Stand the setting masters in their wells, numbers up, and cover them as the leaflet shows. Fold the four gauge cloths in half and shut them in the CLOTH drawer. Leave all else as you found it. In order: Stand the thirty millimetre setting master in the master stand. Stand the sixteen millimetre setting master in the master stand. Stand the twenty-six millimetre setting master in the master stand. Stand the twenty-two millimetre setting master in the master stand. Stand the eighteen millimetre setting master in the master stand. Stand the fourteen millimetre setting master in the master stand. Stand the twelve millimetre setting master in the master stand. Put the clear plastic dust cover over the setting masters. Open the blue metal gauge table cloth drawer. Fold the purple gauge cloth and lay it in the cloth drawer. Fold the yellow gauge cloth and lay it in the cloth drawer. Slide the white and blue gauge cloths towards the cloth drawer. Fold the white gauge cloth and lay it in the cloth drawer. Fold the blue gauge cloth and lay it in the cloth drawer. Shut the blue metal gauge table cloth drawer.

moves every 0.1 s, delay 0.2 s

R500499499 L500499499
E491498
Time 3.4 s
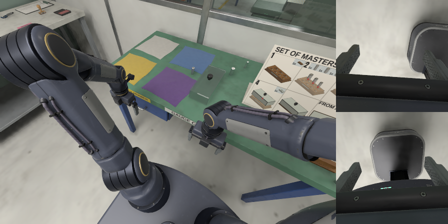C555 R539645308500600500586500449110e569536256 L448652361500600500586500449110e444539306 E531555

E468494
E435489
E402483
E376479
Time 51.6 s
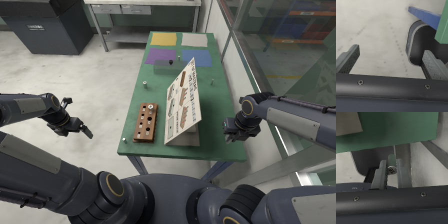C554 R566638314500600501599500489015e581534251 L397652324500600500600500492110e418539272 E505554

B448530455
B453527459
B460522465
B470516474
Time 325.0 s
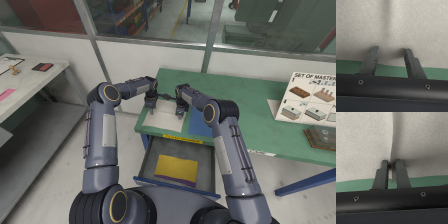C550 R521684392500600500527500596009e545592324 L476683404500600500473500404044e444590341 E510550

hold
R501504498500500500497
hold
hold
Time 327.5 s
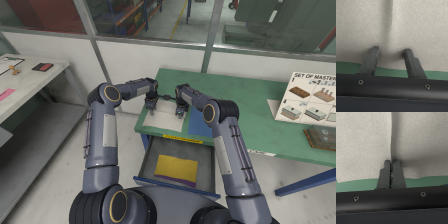C550 R521684392500600501527499596002e545592325 L477685404500600500474500404044e444591341 E510550

hold
hold
L500503499500500500493
hold
hold
L500503499500500500504
L500503499500500500493
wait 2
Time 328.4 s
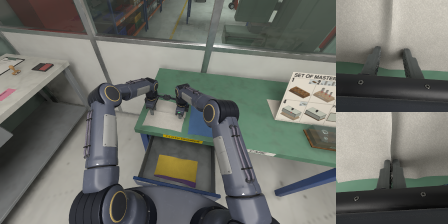C550 R521684392500600501527499596002e545592325 L477685404500600500474500404038e444591341 E510550

L500503499500500500504
hold
L500503499500500500493
hold
hold
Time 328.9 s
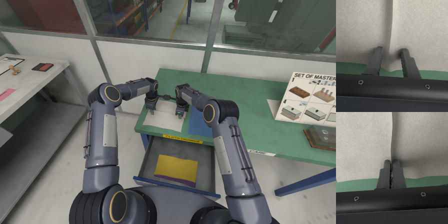C550 R521684392500600501527499596002e545592325 L477685404500600500473500404032e444591341 E510550

L500503499500500500504
L500503499500500500504
L500503499500500500504
hold
hold
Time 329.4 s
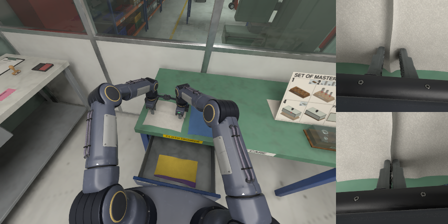C550 R521684392500600501527499596002e545592325 L477685404500600500473500404025e444591341 E510550

L500503499500500500504
hold
L500503499500500500504
hold
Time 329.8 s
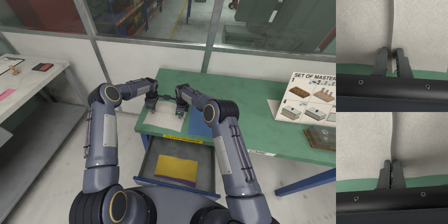C550 R521684392500600501527499596002e545592325 L477685404500600500473500404014e444591341 E510550

L500503498500500500504
hold
L500503498500500500504
hold
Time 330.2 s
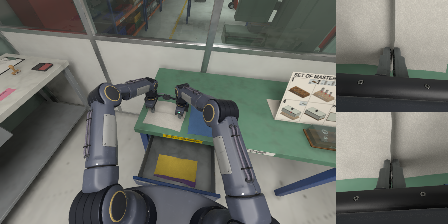C550 R521684392500600501527499596002e545592325 L477685404500600501473501404005e444591341 E510550

L500503497500500500504
hold
hold
L500504497499500500500
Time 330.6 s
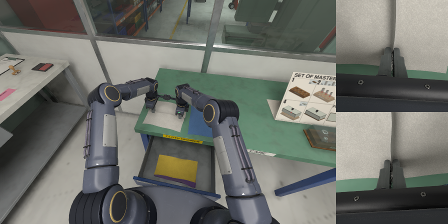C550 R521684392500600501527499596002e545592325 L477685404500600501473501404002e444591341 E510550

hold
hold
L500503497
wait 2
R501499497499500500490 L500498497499500500490
R500493496 L500493496498500500500
R500485496 L500485496
R500479496 L500478496
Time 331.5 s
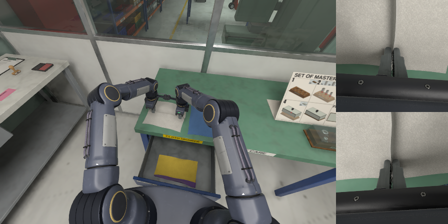C550 R521684391500600500527500596002e545591324 L477684403500600500473500404002e444590340 E510550

R500477496 L500476496
R500479496 L500478496
R500479496 L500479496
R500478495 L500479495
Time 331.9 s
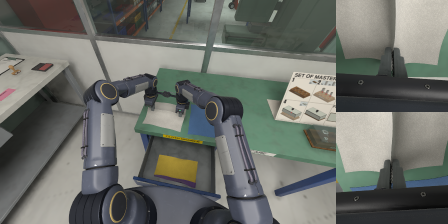C550 R521676390500600500527500596002e546585322 L476676402500600499473499404002e443585338 E510550

R500478494 L500478494
R500479493 L500479493
R500479493 L500478493
R500479493 L500479494
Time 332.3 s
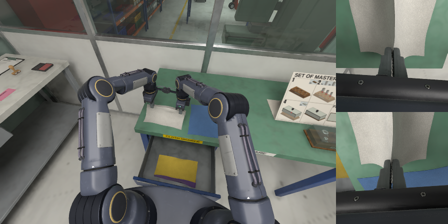C550 R521665388500600500527500596002e547578319 L476665400500600499473499404002e442579335 E510550

R500479494 L499479494
R500480493 L499480493
R500481494 L500480494
R500483494 L500483494
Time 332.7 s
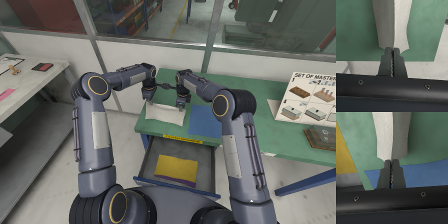C550 R520657386500600500527500596002e548573316 L476657398500600499473500404002e440573332 E510550

R500486495 L500486496
R500490496 L500490496
L500494498
hold
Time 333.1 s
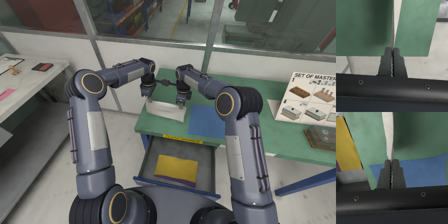C550 R520651384500600500527500596002e548569314 L475651397500600499473499404002e440570330 E510550

hold
R501499499
hold
hold
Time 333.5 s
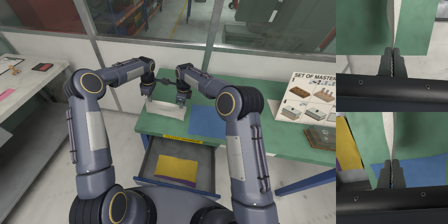C550 R520651384500600500527500596002e548569314 L475650396500600499473499404002e440570330 E510550

hold
hold
hold
hold
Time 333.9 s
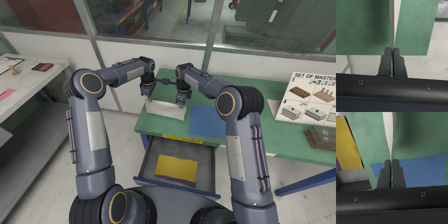C550 R520650384500600500527500596002e548569314 L475650396500600499473499404002e440570330 E510550

hold
hold
hold
hold
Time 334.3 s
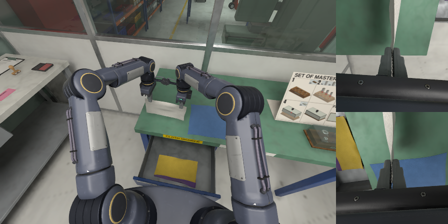C550 R520650384500600500527500596002e548569314 L475650396500600499473499404002e440570330 E510550

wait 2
R501499491 L502499491
R502499483 L503499482501500500500
R503499475 L503499473
R504499470500499500500 L503499469501499500500
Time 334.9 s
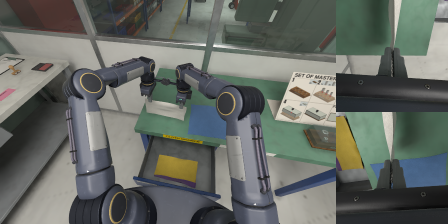C550 R520651382500600500527500596002e549566312 L476651394500600499473499404002e439567328 E510550

R504500468 L504500466
R505500467500499500500 L505500466500499500500
R505500467 L505500467499499500500e493489487
R504499468500499501500 L504500467
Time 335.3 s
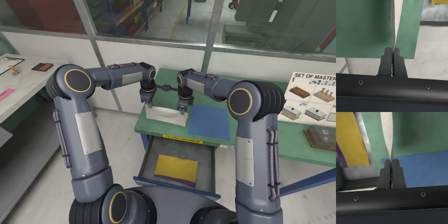C550 R522651370500600500526500597002e553557305 L477651381500600501474501403002e436559321 E510550

R504499468 L504500466500499500500
R505500468500499500500 L504500466
R505502467 L505502466500499500500
R505504468 L505503467
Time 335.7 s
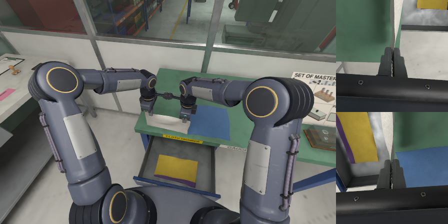C550 R524651356499600500525500597002e557550297 L479651367500600501476501403002e433554314 E510550

R506505470499499500500 L505505469499499500500
R506507470 L506507469
R507509471500499500500 L507509469500499500500
R507511471500499500500 L507511469500499500500
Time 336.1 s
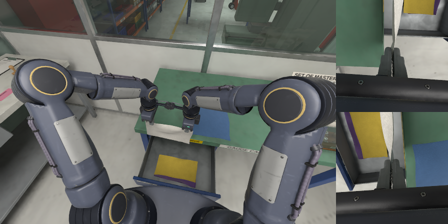C550 R526653343500600500523500597002e560545291 L481653354500600500477500403002e433550309 E510550

R507512471500499500500 L507512470500499500500
R508513471500499500500 L507513470500499500500
R508513472500499500500 L507513470500499500500
R508514472500499500500 L507514471
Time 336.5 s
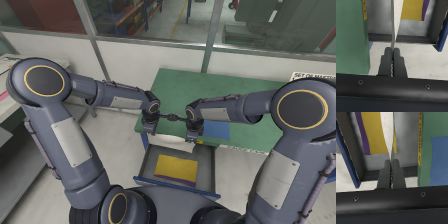C550 R529659329500600500522500598002e561543287 L484659339500600500479500402002e436548308 E510550

R508514472500499500500 L507514470500499500500
R507514473 L507514471
R506515474500499500500 L507515472500499500500
R506517475 L506517474
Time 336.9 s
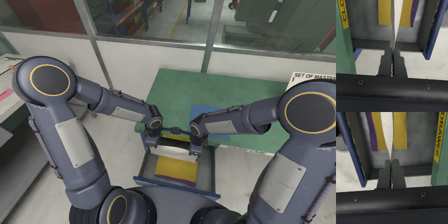C550 R532664319499600500521500598002e561542285 L487665329500600500480500402002e440547308 E510550

R505519478500499500500 L504519477
R503522481 L503522480
R501525484 L502525484500499500500
R501527486 L500527487e527513518
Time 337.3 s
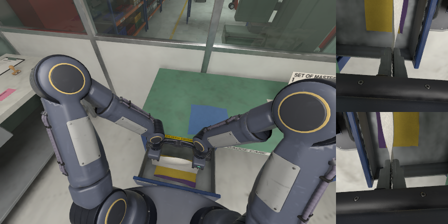C550 R534673310499600500519500598002e557543288 L489673318500600500480500402002e448549313 E510550

R500526489 L499526489
R499524490 L499525490
R500519492 L500519493
R500513495 L500512495
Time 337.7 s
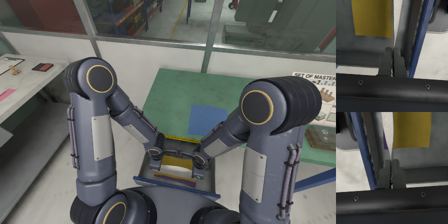C550 R535686304500600500519500598002e544550296 L489686313500600500481500402002e461555320 E510550

R500507497 L500506496
hold
hold
hold
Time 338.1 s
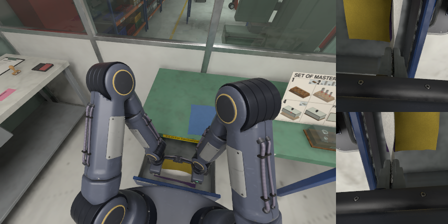C550 R535689303499600500519500598002e540553299 L489689311500600500481500402002e467557321 E510550

hold
hold
L499500500
R498500500
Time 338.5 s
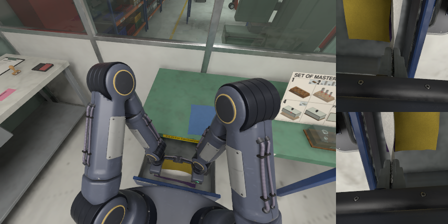C550 R535689303499600500519500598002e540553299 L489689311500600500481500402002e466557321 E510550

hold
L500500499
hold
hold
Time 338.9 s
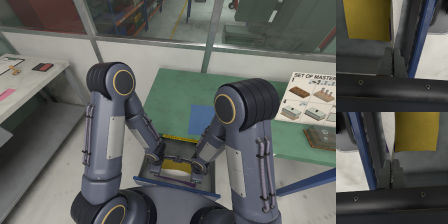C550 R534689303499600500519500598002e539553299 L489690312500600500481500402002e466557321 E510550

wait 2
R501502501 L500502501
R502505504500499499500 L501504504
R503507507 L502507507
R503508508 L502509508500500499500
R503510509 L503509509
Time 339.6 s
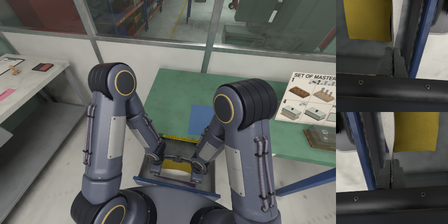C550 R535691304500600500519500598002e539555301 L489691313500600500481500402002e467559323 E510550

R503510509 L503509509
R503509509 L502509509
R502509509 L502509509
R501509509 L502509510
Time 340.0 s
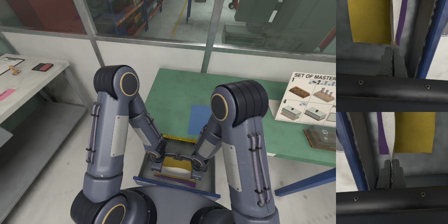C550 R536695308500600500519500598002e540559305 L490695317500600500481500402002e468563326 E510550

R502509509 L502509510
R502509510 L501509510
R502509509 L501509510
R502509509 L502509509
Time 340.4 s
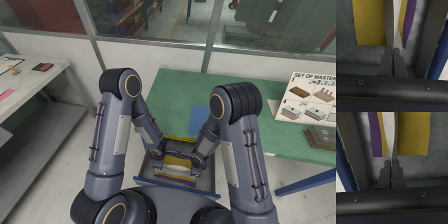C550 R537700313500600500519500598002e541563309 L491700322500600500481500402002e468567329 E510550

R502509509 L502509509
R502509509 L502509509
R502509510 L502508509
R502509509 L502509509
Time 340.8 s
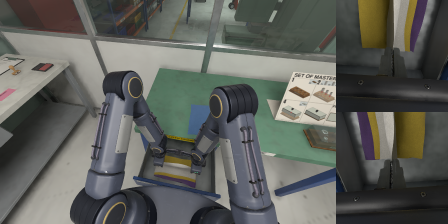C550 R537704318500600500519500598002e542568313 L492704327500600500481500402002e468571332 E510550

R502509509 L502509510
R502509509 L502509509
R502509509 L503509509
R502509510 L503509509
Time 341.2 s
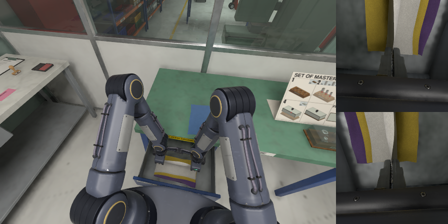C550 R538708322500600500518500598002e544572316 L493708331500600500481500402002e468576335 E510550

R502510509 L502509509
R502510508 L502509509
R502510508 L502510508
R501510508 L501511507
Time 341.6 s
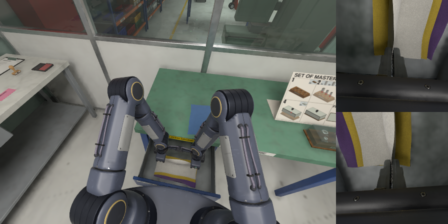C550 R539713326500600500519500598002e546577319 L494713335500600500481500402002e467581337 E510550

R501511508 L501511507
R502510507 L501510507
R502509505 L501509506
R501507504 L501507504
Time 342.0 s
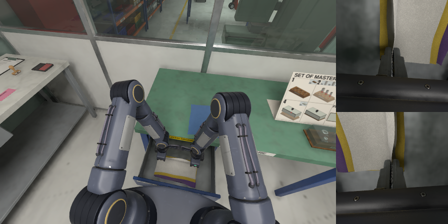C550 R540717330500600500518500598002e548582321 L494717338500600500481500402002e467586339 E510550

R500504503 L501504503
R500501501 L501502501
hold
R500500499
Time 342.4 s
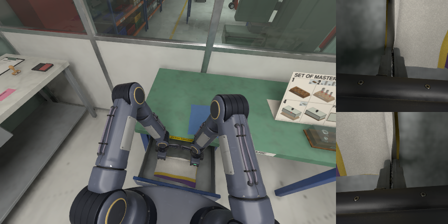C550 R540720331500600500519500598002e548584322 L495720340500600500481500402002e467588340 E510550

hold
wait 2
R500500500 L500500500
R500501501500501501500 L500500501
R500501502 L500501502500500501500
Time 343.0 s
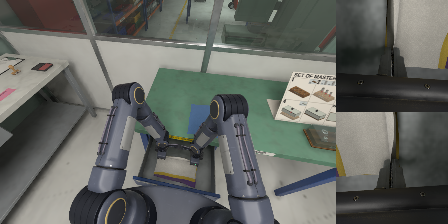C550 R540720332500600500519500598002e548584322 L495720341500600500481500402002e467588340 E510550

R501501502 L500501503
R501502503 L500502503
R500502503 L501502502
R500501502 L501501501
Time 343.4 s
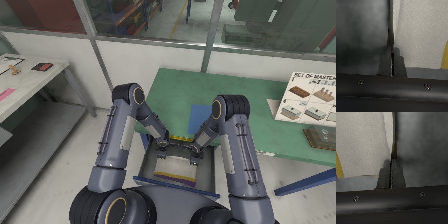C550 R540721333499600500519500598002e550585323 L495721342499600500481500402002e466590341 E510550

L500500501
R500500500
hold
hold
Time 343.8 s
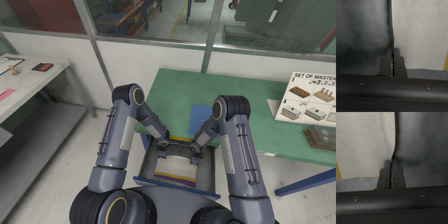C550 R540722334500600500519500598002e551586323 L495721343500600500481500402002e466590341 E510550

hold
R501500499500500500524 L500500499500500500524
hold
hold
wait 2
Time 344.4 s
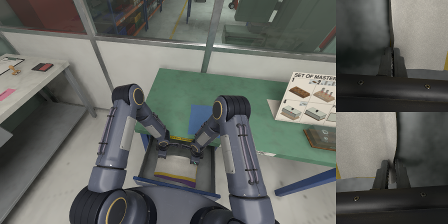C550 R540722334500600500519500598026e551586323 L495722343500600500481499402008e466590341 E510550

L500499499
hold
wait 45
R499494499 L500494499501500499500
R499488499501500499500 L500489499
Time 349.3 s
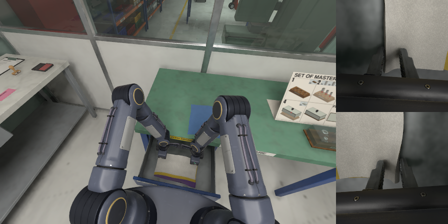C550 R540722334500600500519500598026e551586323 L495721343500600500481500402026e466590341 E510550

R499482498 L500483498
R499479497500499500500 L500479497
R500478497 L499477497
R500478496 L499478496
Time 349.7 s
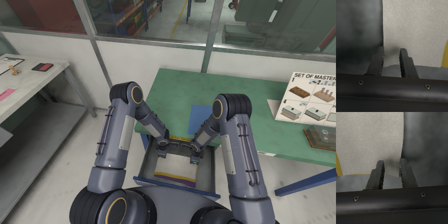C550 R540716333500600501519499598026e551580320 L495716342500600501481501402026e464584339 E510550

R499477496 L499478495
R499477496 L500478495
R500479495 L500480495
R499482496 L499482496
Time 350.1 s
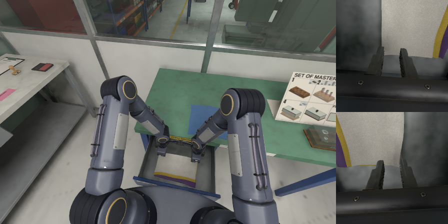C550 R540706332500600500519500598026e554571316 L495706341500600501481501402026e460576336 E510550

R499486497 L499486497
R499490498 L500490497
R500495498 L500494498
hold
